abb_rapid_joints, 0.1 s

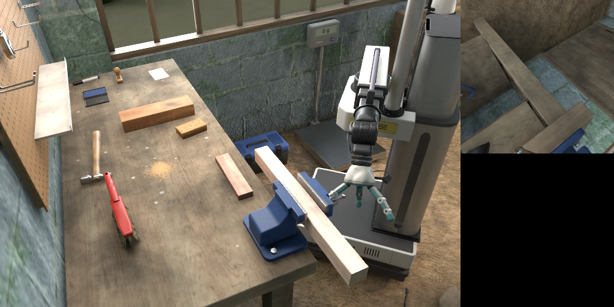R joints -93 34 39 5 -54 1, 1 657 846, -10 59 -80, 2 81 59, 142, tips 0 -109 127, 93 54 130, -106 59 117. Torso joints 563. Camera -7 1488 1688, 35 -71 -61, -92 -40 -7
MoveAbsJ [-92.9,33.8,39.3,4.7,-53.6,0.6], vmax, fine, tool0;
g_MoveTo 142.1;
Set_thumb [0.0,-109.1,126.9];
Set_index [93.1,53.7,130.5];
Set_middle [-105.9,59.2,117.3];
Set_torso [562.7];

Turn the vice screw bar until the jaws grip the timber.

MoveAbsJ [-97.0,53.5,59.0,1.9,-51.3,4.3], vmax, fine, tool0;
Set_thumb [0.0,-108.6,126.5];
Set_index [95.2,54.9,128.2];
Set_middle [-105.8,58.8,112.4];
